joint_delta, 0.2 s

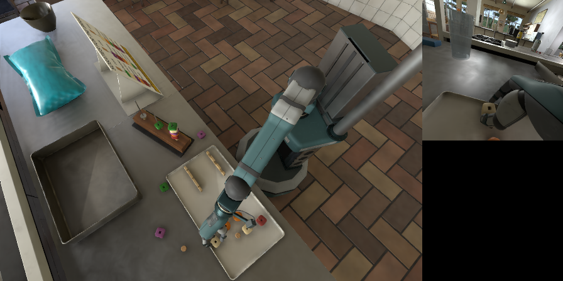R joints -40 34 85 17 39, 575 475 29, -7 43 -90, 99 17 0, 15, tips 16 26 125, 15 69 126, 6 44 74. Torso joints 504. Camera 583 477 810, -9 -43 -90, -97 23 -1

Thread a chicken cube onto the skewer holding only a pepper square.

R500500500500500485t500508498i501491498m500500497
